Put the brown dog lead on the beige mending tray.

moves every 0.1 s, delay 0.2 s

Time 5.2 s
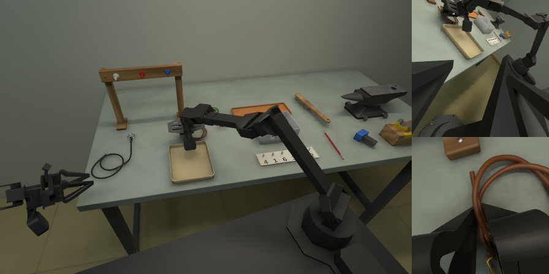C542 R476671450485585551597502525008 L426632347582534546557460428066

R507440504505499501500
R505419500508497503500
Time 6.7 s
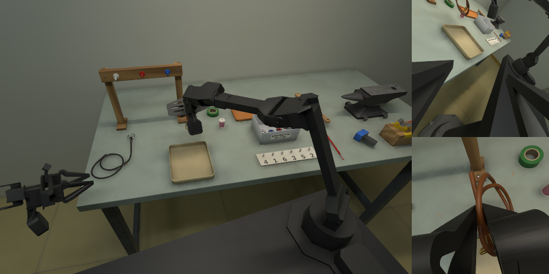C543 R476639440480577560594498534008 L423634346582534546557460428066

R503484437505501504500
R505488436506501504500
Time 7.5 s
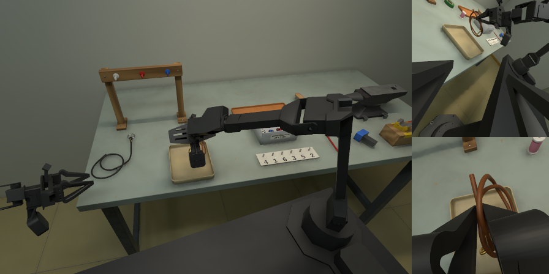C543 R482644410482575563596500527008 L423634346582534546557460428066

R487534496496499499500
R483527502497499499500
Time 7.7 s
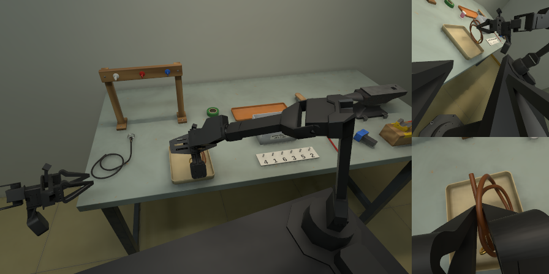C543 R483651402482576562596501527008 L423634346582534546557460428066

R478519506498499501500
R476514510
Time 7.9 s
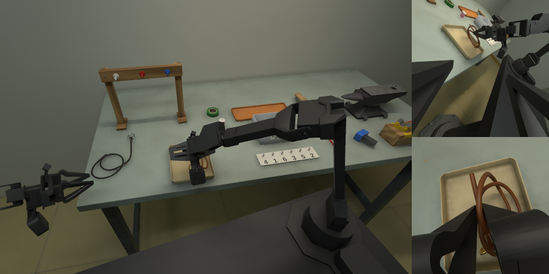C543 R482658401483579560596500528008 L423634346582534546557460428066

R478511513
R479508515
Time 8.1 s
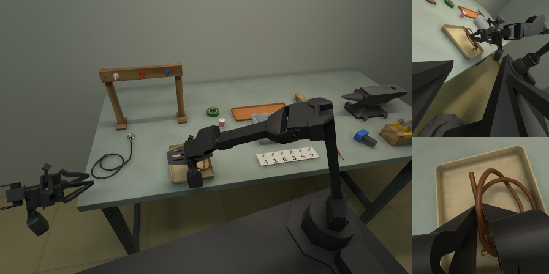C543 R480662401484580558596500528008 L423634346582534546557460428066

R481507516
R481505517
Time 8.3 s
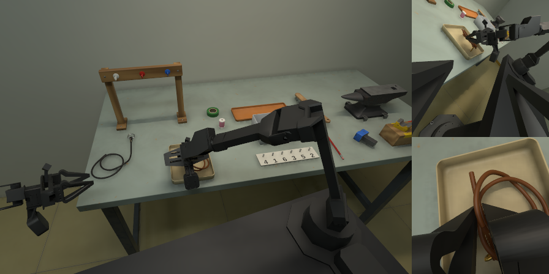C543 R476666402484580557596500528008 L423634346582534546557460428066

R483503516
R486499513
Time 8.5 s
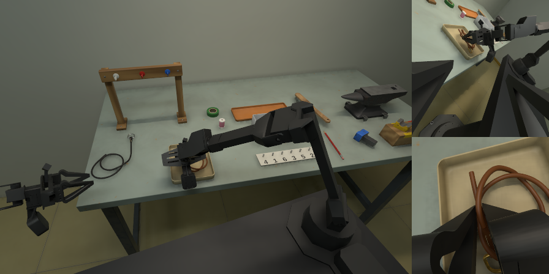C543 R474669404484580557596500528008 L423634346582534546557460428066

R490495509
hold
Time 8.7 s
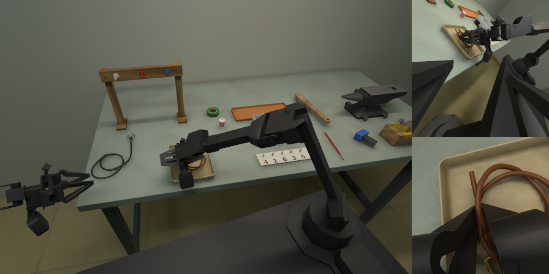C543 R472671406484580557596500528008 L423634346582534546557460428066

hold
hold
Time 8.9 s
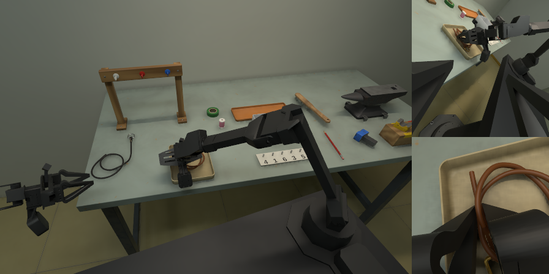C543 R471672408484580557596500528008 L423634346582534546557460428066

R495491503501499502521
hold
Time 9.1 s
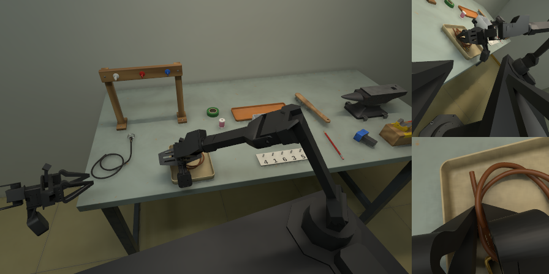C543 R470672408483580557596500528008 L423634346582534546557460428066

hold
R495491503501500502500
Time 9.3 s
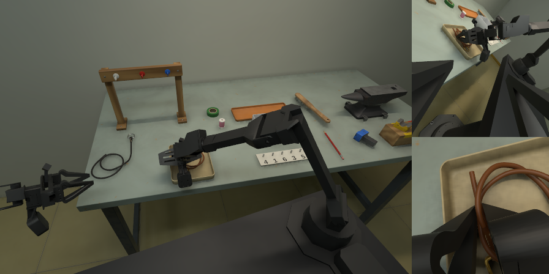C543 R470672408483580557596500528014 L423634346582534546557460428066

R496483501
R498469497
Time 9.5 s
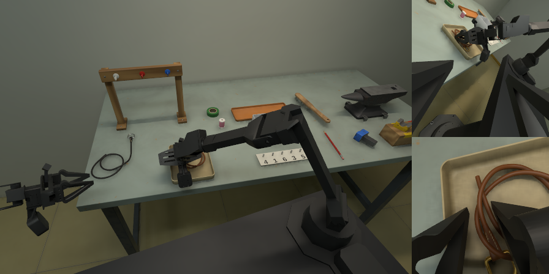C543 R470672408483580557596500528029 L423634346582534546557460428066

R502453493501500502517
R506437489503498504500
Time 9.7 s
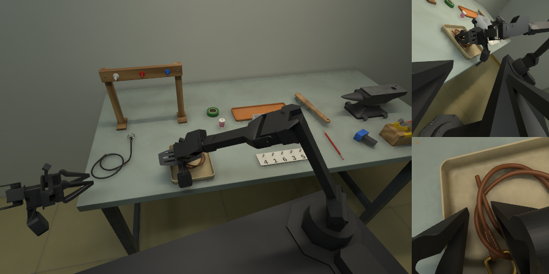C543 R471672408484581557596499528029 L423634346582534546557460428066

R514430485505496505500
R523431484506494504500
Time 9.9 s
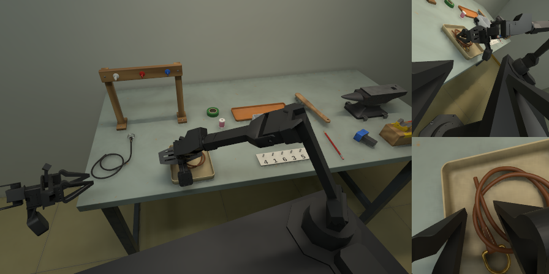C543 R472667407485581557596498528045 L423634346582534546557460428066

R532432484507493504500
R539434483507493503500
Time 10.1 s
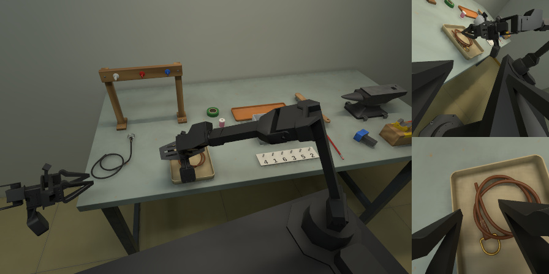C543 R474658404482580558595499530046 L423634346582534546557460428066

R536444485506495503500
R524461490
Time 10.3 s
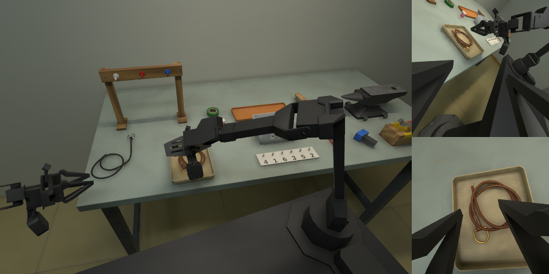C543 R478652402480578559594499533046 L423634346582534546557460428066

hold
R504486498
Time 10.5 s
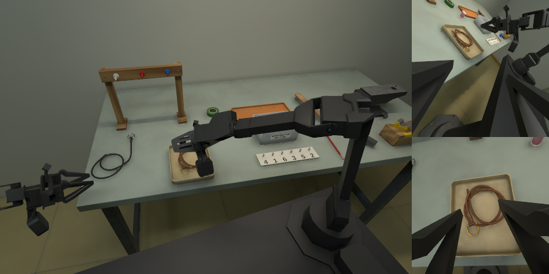C543 R485642399477576561593499537046 L423634346582534546557460428066

hold
hold
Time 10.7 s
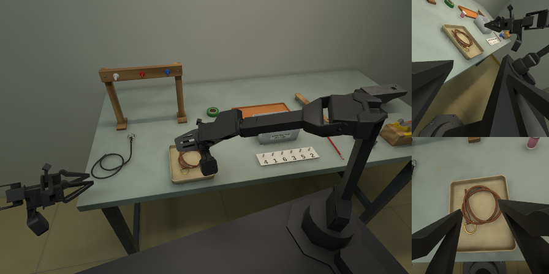C543 R487641399477576561593499537046 L423634346582534546557460428066

hold
hold
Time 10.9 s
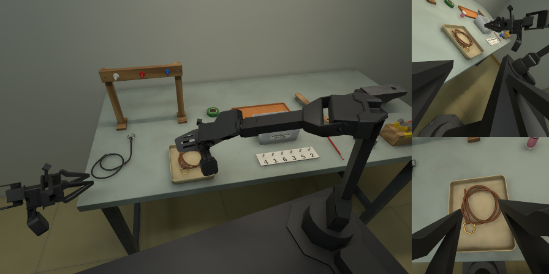C543 R487641399477576561593498537046 L423634346582534546557460428066

hold
hold
